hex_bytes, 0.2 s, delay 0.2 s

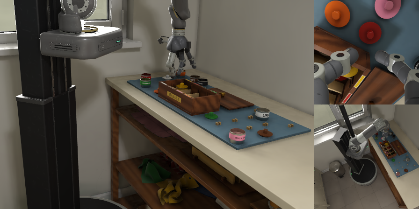R 105 409 1622, 0 100 1, 55 -1 84, 26, tips 0 -26 176, 30 123 158, 0 24 178, -30 124 158. Base. Camera 516, 1 33 94, 100 -4 0

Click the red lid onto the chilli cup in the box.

80F80C8C48077FA803D38800800800800800800800800800800800800800800800
